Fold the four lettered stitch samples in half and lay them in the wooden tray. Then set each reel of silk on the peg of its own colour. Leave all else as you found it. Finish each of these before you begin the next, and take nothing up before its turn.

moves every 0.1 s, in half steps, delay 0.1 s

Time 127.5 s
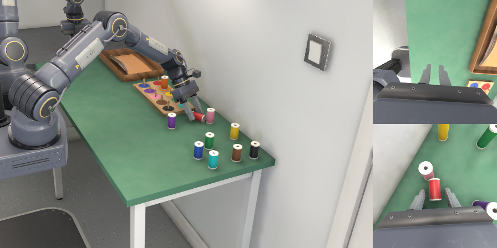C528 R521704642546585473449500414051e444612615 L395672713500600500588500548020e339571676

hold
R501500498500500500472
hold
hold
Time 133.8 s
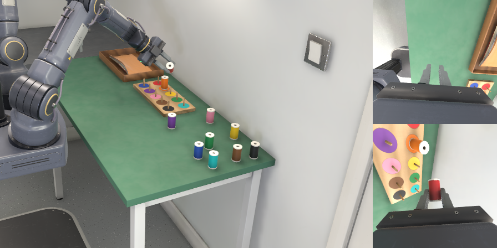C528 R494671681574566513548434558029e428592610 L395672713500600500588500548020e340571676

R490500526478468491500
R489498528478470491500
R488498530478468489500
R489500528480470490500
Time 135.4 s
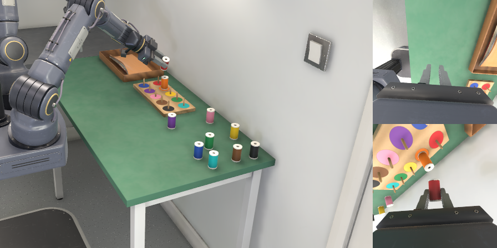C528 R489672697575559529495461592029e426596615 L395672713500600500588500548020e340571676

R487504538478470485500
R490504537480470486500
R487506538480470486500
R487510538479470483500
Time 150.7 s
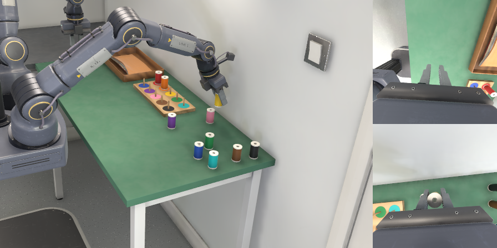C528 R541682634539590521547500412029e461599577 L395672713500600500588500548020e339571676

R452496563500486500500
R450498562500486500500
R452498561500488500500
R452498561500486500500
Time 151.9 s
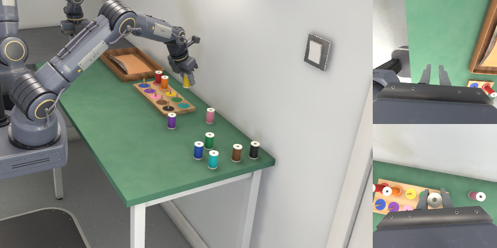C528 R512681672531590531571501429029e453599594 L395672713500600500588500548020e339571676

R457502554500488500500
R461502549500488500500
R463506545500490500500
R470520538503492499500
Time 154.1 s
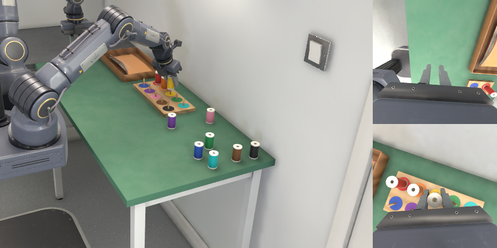C528 R497694691526590535580500440029e450607607 L395672713500600500588500548020e340571676

R501518498
R500516496
R500512496
R499510497
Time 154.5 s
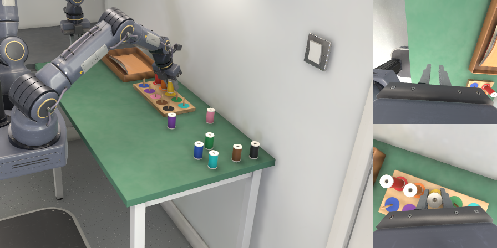C528 R497698691526590535580500440029e450609608 L395672713500600500588500548020e339571676

R501506498
R499504497
hold
hold
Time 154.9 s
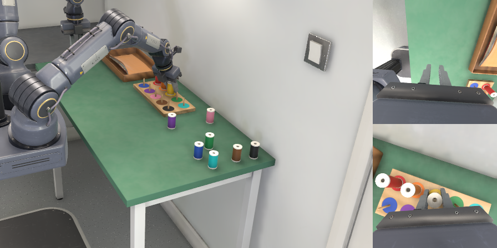C528 R497700691526590535580500440029e450610609 L395672713500600500588500548020e339571676

hold
R499498497500500500512
hold
hold
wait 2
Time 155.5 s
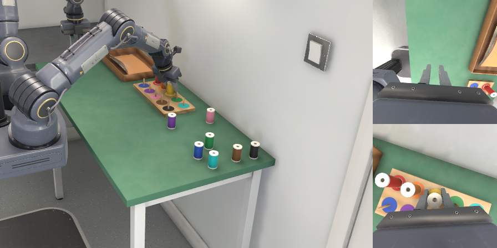C528 R497700691526590535580500440038e450610609 L395672713500600500588500548020e340571676

hold
R501496498
R499486497
R498474495
R494456493
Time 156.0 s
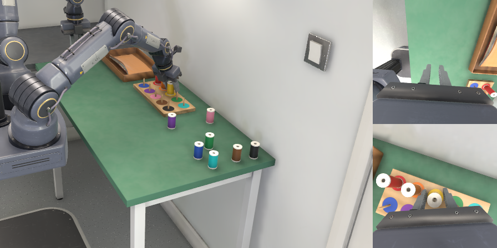C528 R497698691526590535580500440041e450610608 L395672713500600500588500548020e339571676

R493446491
R493438491
R493440491
R496458494
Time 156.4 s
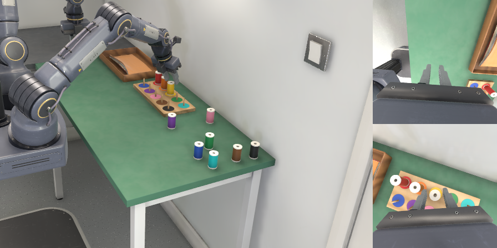C528 R496688690526590535580500440041e449604605 L395672713500600500588500548020e339571676

hold
hold
hold
hold
hold
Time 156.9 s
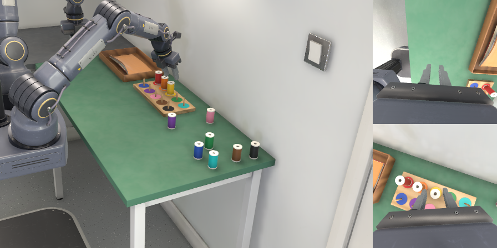C528 R495684689526590535580500440041e448602604 L395672713500600500588500548020e340571676

R504496478500506500500
R513494456499510502504
R524490430499516502500
R531490411499520502507
R532488403499522502500
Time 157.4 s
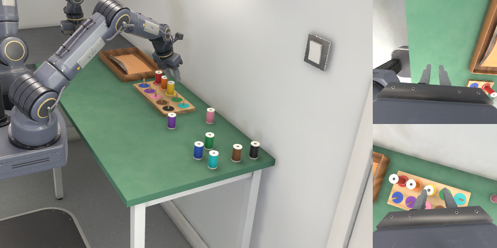C528 R498684682528590533576500435043e448598600 L395672713500600500588500548020e340571676

R534490399499522502500
R533492401499520502500
R534492399497520501500
R533494401497520501500
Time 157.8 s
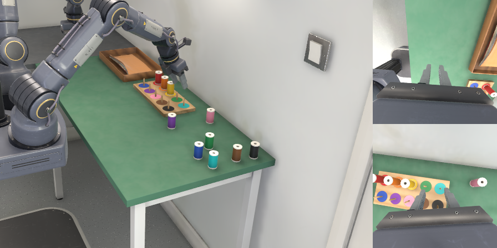C528 R505682662531591528566501425048e448591589 L395672713500600500588500548020e340571676

R533496401499522502503
R532498403499520502500e507488451
R533498401499520504500
R531500400497520503500
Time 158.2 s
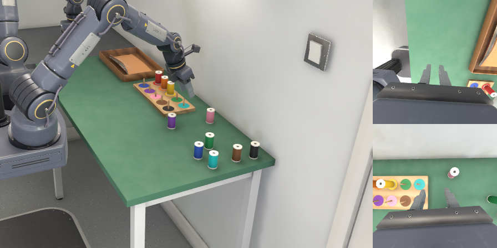C528 R512681643534591523554501416048e448587579 L395672713500600500588500548020e340572676

R532500399497520501500
R530502402499518502500
R534504397499520502500
R533506401499518502500
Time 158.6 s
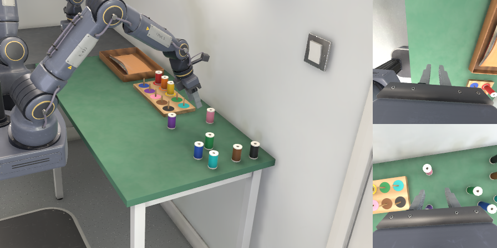C528 R519681623535592517542501409051e448585570 L395672713500600500588500548020e339572676

R531506405498516499500
R531512405497516501500
R530520409499516502500
R526538429500510500500
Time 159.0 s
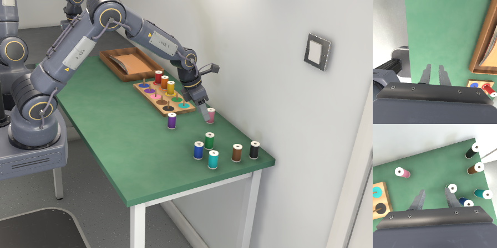C528 R526683603536592512531500405051e450585563 L395672713500600500588500548020e340572676

R521556446500506500500
R516570476
R515570495500502500500
R513560505
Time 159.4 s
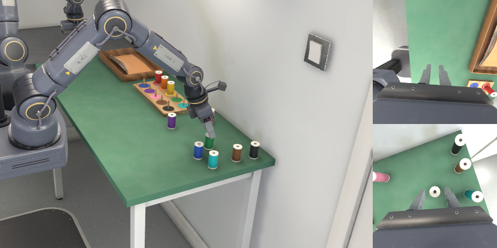C528 R531694592536593510525500403051e455590560 L395672713500600500588500548020e340572676

R510546506
R505524504
hold
R499498497
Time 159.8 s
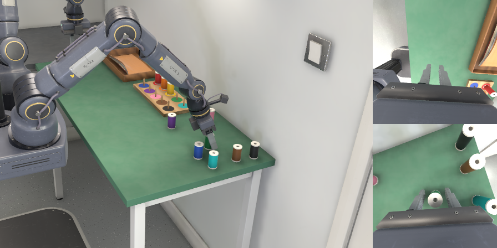C528 R534704593536593510525500403051e461596564 L395672713500600500588500548020e339572676

hold
R498498499500500500472
hold
hold
hold
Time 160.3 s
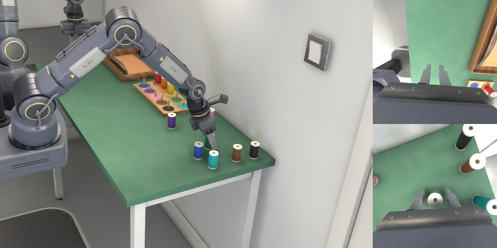C528 R534704593536593510525500403049e461596564 L395672713500600500588500548020e339572676

hold
hold
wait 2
R498484499
R498466499
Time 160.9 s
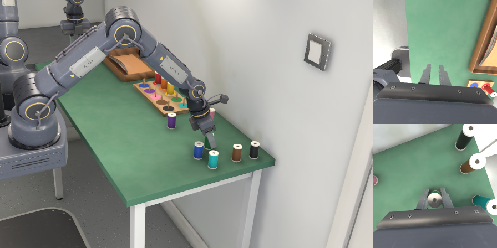C528 R534704593536593510525500403029e461596564 L395672713500600500588500548020e339572676

R499444502
R499436504
R494430515500498500500
R489434528500494500500
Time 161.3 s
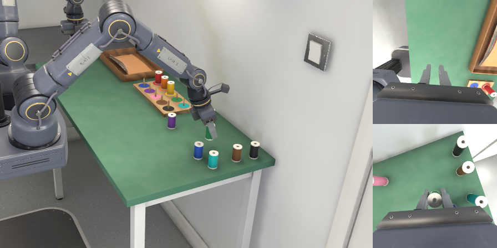C528 R534693594536593510525500403029e457591562 L395672713500600500588500548020e339572676

R484448541500490500500
R482462551500488500500
R480480555500488500500
R478486560500488500500
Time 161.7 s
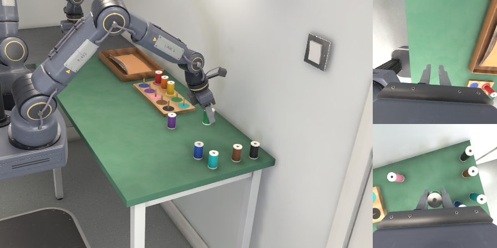C528 R530683603535593512532500405029e452587562 L395672713500600500588500548020e340572676

R476492566500488500500
R476492570500486500500
R475494570500486500500
R473494573500486500500
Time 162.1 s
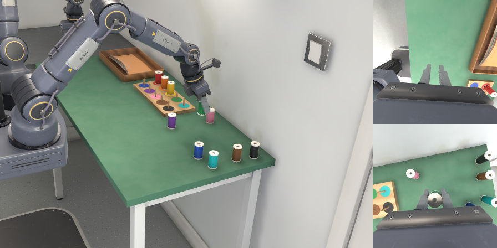C528 R526682616534593515540500408029e451587567 L395672713500600500588500548020e340572676

R473496573501486498500
R474496571501484498500
R474498571502484501500
R475498570502486501500
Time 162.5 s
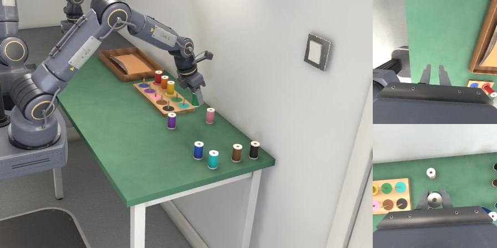C528 R520681631533593518550500413029e451588574 L395672713500600500588500548020e339572676

R474500571500486500500
R474498571500486500500
R473498573500484500500
R474500571500484500500
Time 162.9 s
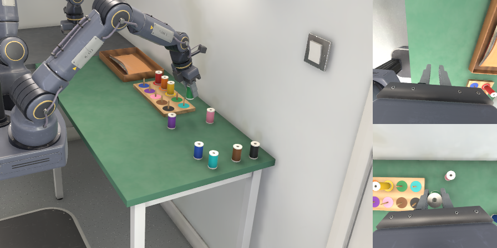C528 R515681646530593522558500418029e451590580 L395672713500600500588500548020e339572676

R474500571501486498500
R474500571503486499500
R475500568502486501500
R477502564500486500500
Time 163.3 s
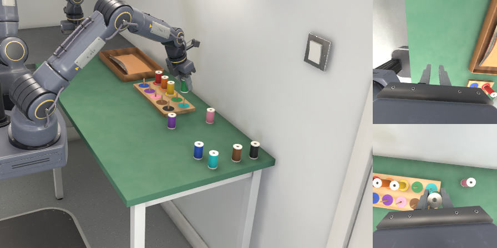C528 R510682661528593525566500425029e451593588 L395672713500600500588500548020e339572675

R479504558500488500500
R479506554500488500500
R482518545500490500500
R486532535501492498500
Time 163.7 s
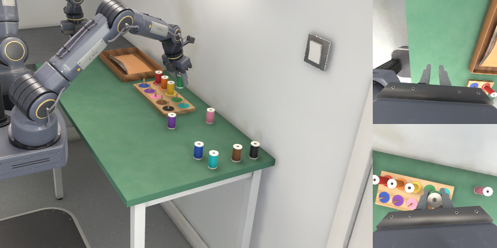C528 R506683673525593527573500431029e451598595 L395672713500600500588500548020e339572675

R490534524
R494526515502498501500
R497514507502498501500
hold
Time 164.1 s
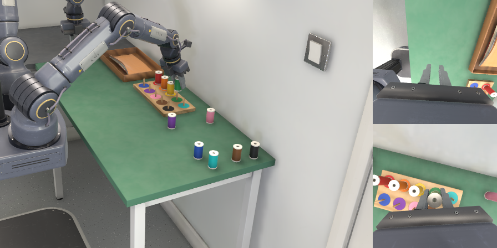C528 R504690678525593528575500433029e451603600 L395672713500600500588500548020e339572675

hold
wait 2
R497500497
R497502497
R497504497
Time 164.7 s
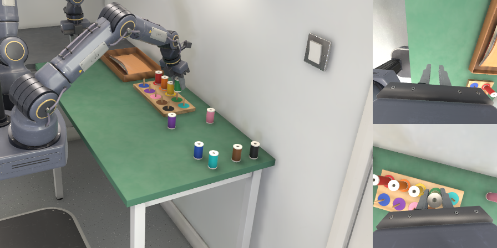C528 R504690678525593529575500434029e452603600 L395672713500600500588500548020e339572675

R499506497
R499508497
R499510497
R499514497
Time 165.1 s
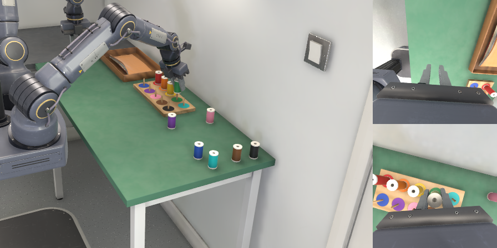C528 R504692678525593529575500434029e452603601 L395672713500600500588500548020e339572675

R499516497
R499518497
R499518497
R500520496
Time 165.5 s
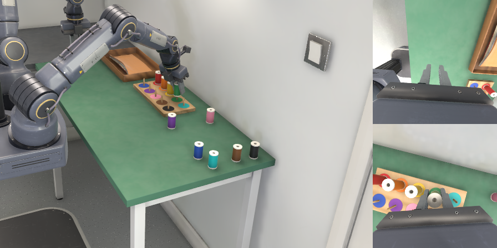C528 R504695678525593529575500434029e452605601 L395672713500600500588500548020e339572675

R499518497
R499514497
R499510497
R499506497
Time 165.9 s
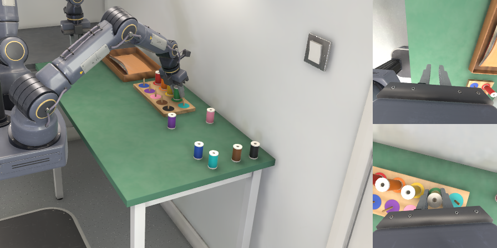C528 R504699678525593529575500434029e453607602 L395672713500600500588500548020e339572675

hold
R501500498
Re507506498
hold
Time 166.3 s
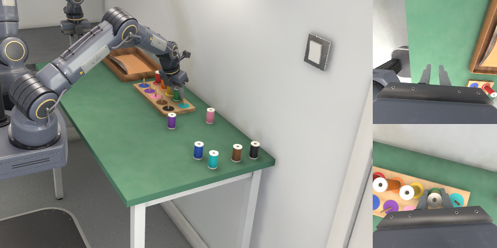C528 R504700678525593529575500434029e453607603 L395672713500600500588500548020e339572675

R499498497
R498498499500500500512
hold
hold
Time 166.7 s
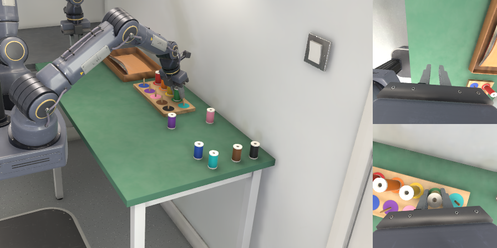C528 R504700678525593528575500434029e454607602 L395672713500600500588500548020e339572676

R499498497
hold
hold
R499496497
R497486497
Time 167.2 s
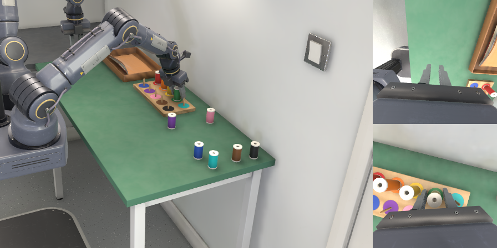C528 R504700678525593528575500434041e454607602 L395672713500600500588500548020e339572676

R496474494
R494458493
R494448493
R494438493
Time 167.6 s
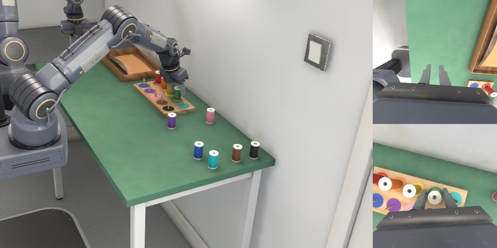C528 R503695677525593528575500434041e453605601 L395672713500600500588500548020e339572676

R493440491
R494460493
R497482497
hold
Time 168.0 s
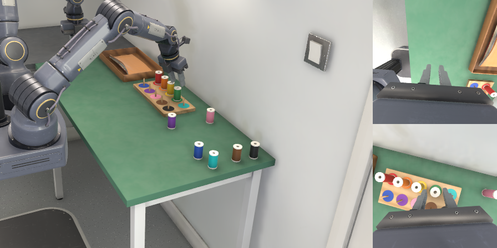C528 R502684676525593529575500434041e450599597 L395672713500600500588500548020e339572676

hold
R504496478500504500500
R511494457500510500504
R519492430500516500500
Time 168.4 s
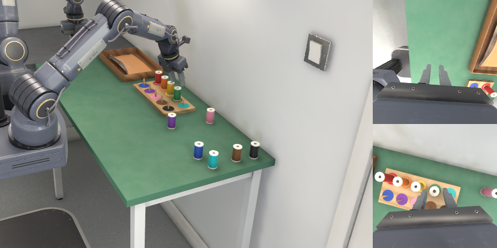C528 R503684674525593528574500432041e450599597 L395672713500600500588500548020e339572676

R521492416499520502506
R523490404499522502500
R522490406499522502500
R523492404500522500500
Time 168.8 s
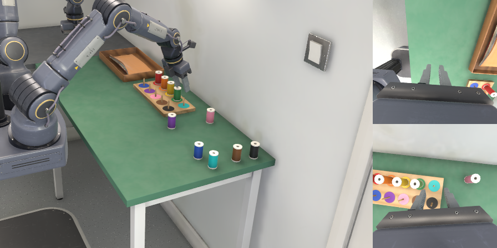C528 R507683657528593524564501423047e450592588 L395672713500600500588500548020e339572676

R522494406500522500503
R523494404500520500500
R523494404499520502500
R523496404497520501500
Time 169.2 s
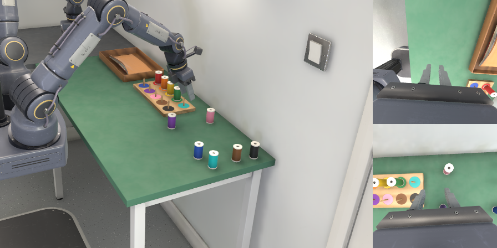C528 R512681638531593520551501414050e448587579 L395672713500600500588500548020e340572676

R522498407497520501500
R522498406499520502500
R523498404500520500500
R524500402500518500500
